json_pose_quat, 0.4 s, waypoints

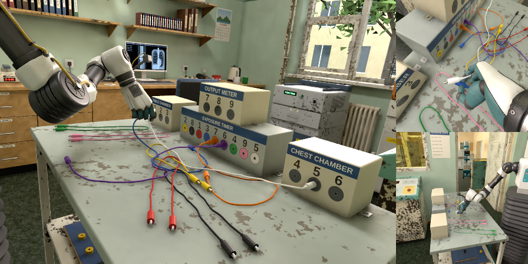R 394 -488 875, 49 -3 -87, -62 -72 -33, 0, tips 18 37 106, 18 59 109, 6 45 62, -10 43 56, -22 42 51. Base. Camera -541 -722 1109, 96 5 -27, 7 -99 8
{"arm": {"position": [0.394, -0.488, 0.875], "rotation": [0.083, -0.894, 0.368, -0.242], "gripper": 0.000, "thumb": [0.018, 0.037, 0.106], "index": [0.018, 0.059, 0.109], "middle": [0.006, 0.045, 0.062], "ring": [-0.010, 0.043, 0.056], "little": [-0.022, 0.042, 0.051]}, "base": [0.000, 0.000, 0.000]}

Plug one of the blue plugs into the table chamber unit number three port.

{"arm": {"position": [0.287, -0.461, 0.873], "rotation": [0.008, -0.951, 0.229, -0.206], "thumb": [0.021, 0.060, 0.088], "index": [0.024, 0.035, 0.090], "middle": [0.006, 0.046, 0.062], "ring": [-0.010, 0.042, 0.056], "little": [-0.021, 0.041, 0.052]}}
